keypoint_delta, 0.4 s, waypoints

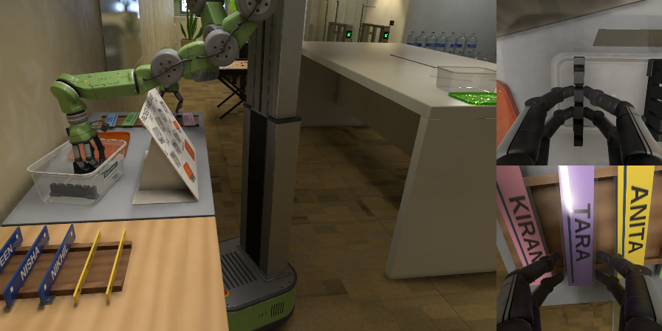R -368 512 1790, 0 100 0, -100 0 -7, 51, tips 18 -34 146, 18 34 146, -18 34 146, -18 -33 146. L -490 516 1114, 18 98 0, -9 2 -100, 7, tips 19 10 145, 18 -12 146, -18 -12 146, -18 11 145. Base. Camera 1410, 1 41 91, 100 -3 0

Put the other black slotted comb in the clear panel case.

R500500500495500500504500500t500501500i500501500m500501500r500499499 L500510494500501517499499503t500468478i500546464m500545465r500456467 B500500500
